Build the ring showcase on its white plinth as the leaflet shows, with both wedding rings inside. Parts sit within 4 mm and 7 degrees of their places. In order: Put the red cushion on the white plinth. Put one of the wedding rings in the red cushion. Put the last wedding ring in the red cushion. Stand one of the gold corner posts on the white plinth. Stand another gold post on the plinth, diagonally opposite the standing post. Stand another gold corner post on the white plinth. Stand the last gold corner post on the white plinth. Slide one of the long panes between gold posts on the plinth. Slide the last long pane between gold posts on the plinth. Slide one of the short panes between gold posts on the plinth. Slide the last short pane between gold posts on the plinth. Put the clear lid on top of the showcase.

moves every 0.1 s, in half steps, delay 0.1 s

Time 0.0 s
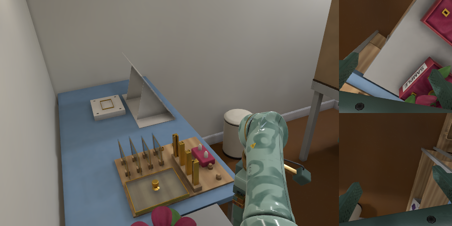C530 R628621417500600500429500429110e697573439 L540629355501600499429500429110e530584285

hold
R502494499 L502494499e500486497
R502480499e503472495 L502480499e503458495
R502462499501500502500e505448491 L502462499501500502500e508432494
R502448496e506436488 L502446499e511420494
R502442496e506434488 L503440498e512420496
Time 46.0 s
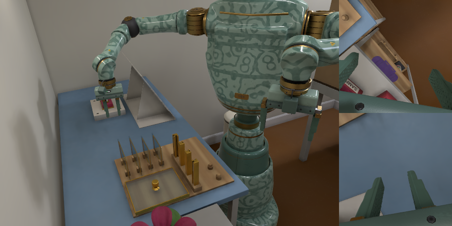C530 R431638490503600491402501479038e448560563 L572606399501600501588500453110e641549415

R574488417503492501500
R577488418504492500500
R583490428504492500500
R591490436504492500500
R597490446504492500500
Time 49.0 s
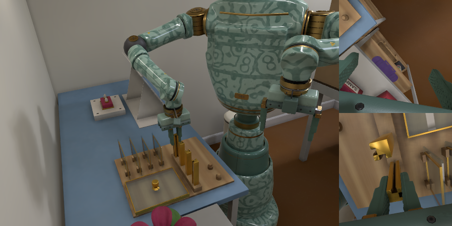C530 R496649452501600501407501463017e459570511 L572606399501600501588500453110e641549415

hold
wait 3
R501480502
R501458502
R503434501
R503416501
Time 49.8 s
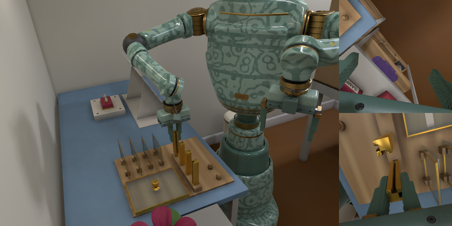C530 R496643453501600501407501463017e458568512 L572606399501600501588500452110e641549415

R500400500
R501392502
R501386502
R501388502
R494394502
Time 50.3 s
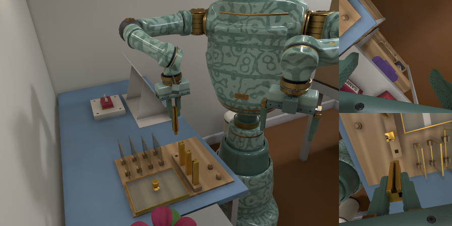C530 R496619453501600501407501463017e456554513 L572606399501600501588500453110e641549415

R484404504
R467424509
R449444512
R429470517
R416490521
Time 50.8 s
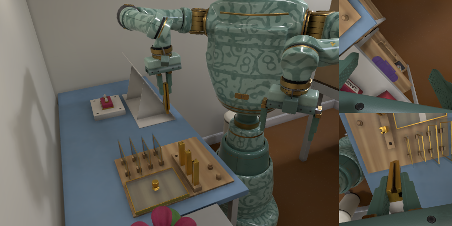C530 R487596454501600501407501463017e455541519 L572606399501600501588500452110e641549415

R403506521
R396514524
R392516526
R392516526
R393518530
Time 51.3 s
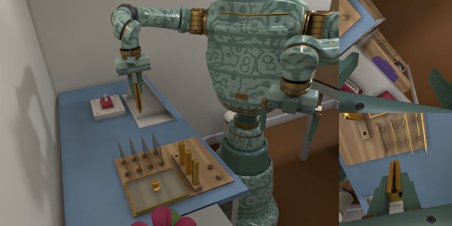C530 R460598460501600501407502463017e450542532 L572606399501600501588500453110e641549415

R396520537
R403520549498500501500
R410520562
R422522574
R432524583
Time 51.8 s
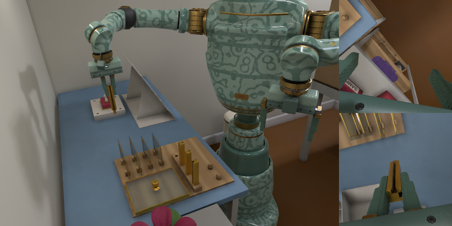C530 R437603471501600501407501463017e448546543 L572606399501600501588500452110e641549415

R439524589
R443522594
R445522593
R443524594500502500500
R443524594
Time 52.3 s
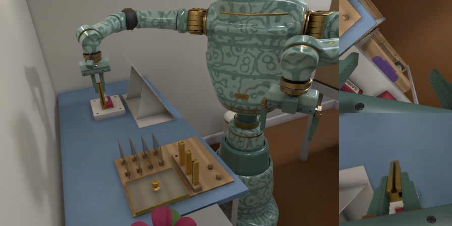C530 R418610497501600500407501463017e448551561 L572606399501600501588500452110e641549415

R443524594
R443524594
R445524593
R448522596
R454522600
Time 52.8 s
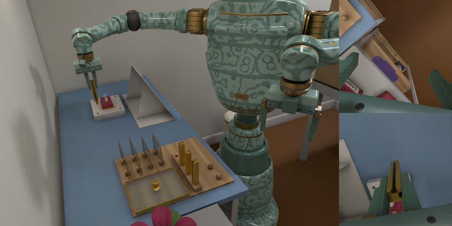C530 R403617521502600500407502464017e451555575 L572606399501600501588500453110e641549415

R466522604501502502500
R483522608
R499520610
R511518610e540526568 Le498500501
R521518608
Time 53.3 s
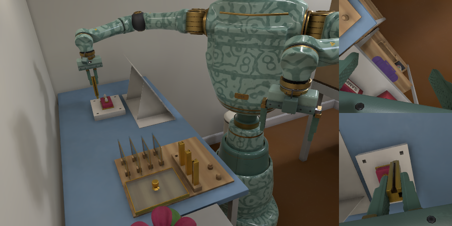C530 R397622550501600501407501465017e456558588 L572606399501600501588500452110e641549415

R527518606
R528516609
R528516607e549516554
R527522606e549518547
R524532598
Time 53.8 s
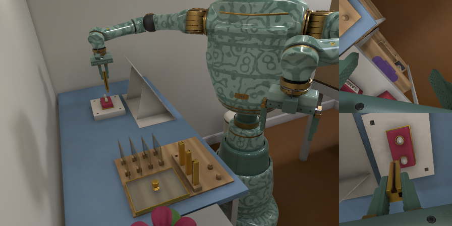C530 R404627578501600501407501464017e469564604 L572606399501600501588500453110e641549415

R518544579
R513552555
R507548529
R504538511e506522500
R503522501e504516499
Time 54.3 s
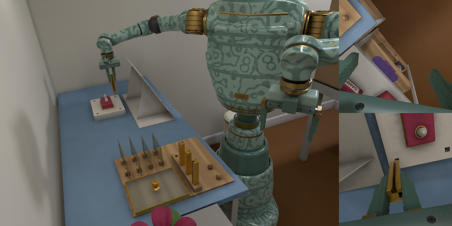C530 R407639594502600501407502464017e476568610 L572606399501600501588500453110e641549415

hold
hold
R500498500
hold
R497502503498500501500
R496506506
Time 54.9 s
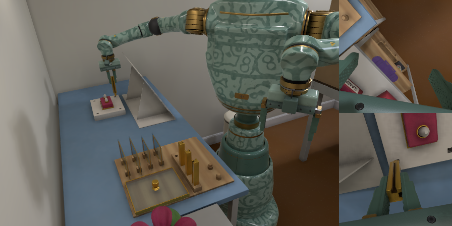C530 R407641594501600501407502464017e476570610 L572606399501600501588500453110e641549415

R496508506
R499508503
R500510500
R500512500
R500512500498500501500
